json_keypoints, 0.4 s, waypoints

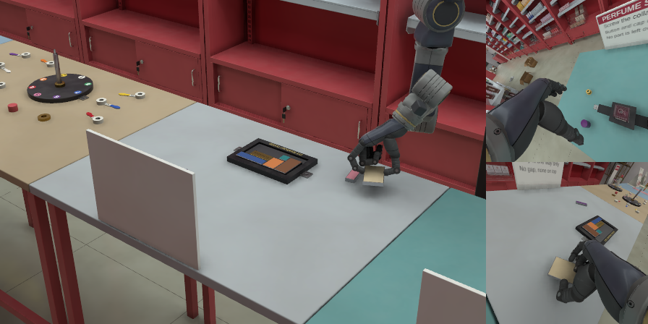R 417 -231 856, 34 11 -94, 29 -96 -1, 26, tips 16 18 107, 16 75 108, 7 43 68, -10 40 60, -21 40 54. L 539 330 1088, 3 0 -100, -81 -58 -2, 96, tips 15 12 123, 21 -106 124, 4 -106 125, -13 -107 122, -28 -104 102. Base. Camera 1800 213 1695, -76 -43 -49, -49 87 -2
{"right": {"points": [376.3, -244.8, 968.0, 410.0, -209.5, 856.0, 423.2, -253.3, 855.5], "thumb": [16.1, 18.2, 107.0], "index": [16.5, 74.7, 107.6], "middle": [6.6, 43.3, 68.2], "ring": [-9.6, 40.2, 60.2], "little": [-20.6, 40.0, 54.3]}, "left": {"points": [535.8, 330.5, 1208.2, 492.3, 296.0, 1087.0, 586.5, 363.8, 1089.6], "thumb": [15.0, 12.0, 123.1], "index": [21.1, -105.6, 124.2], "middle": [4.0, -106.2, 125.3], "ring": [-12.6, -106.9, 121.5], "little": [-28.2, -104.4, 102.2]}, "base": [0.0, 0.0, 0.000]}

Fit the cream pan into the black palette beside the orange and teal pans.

{"right": {"points": [371.2, -337.8, 970.0, 397.2, -300.2, 858.0, 415.0, -325.5, 857.8], "thumb": [16.7, 23.7, 105.8], "index": [17.3, 69.3, 105.9], "middle": [6.6, 43.3, 64.8], "ring": [-9.7, 40.8, 57.6], "little": [-20.8, 40.0, 52.6]}, "left": {"points": [535.3, 331.0, 1208.1, 491.8, 296.7, 1086.9, 586.0, 364.4, 1089.5]}, "base": [-0.1, 0.0, 0.000]}
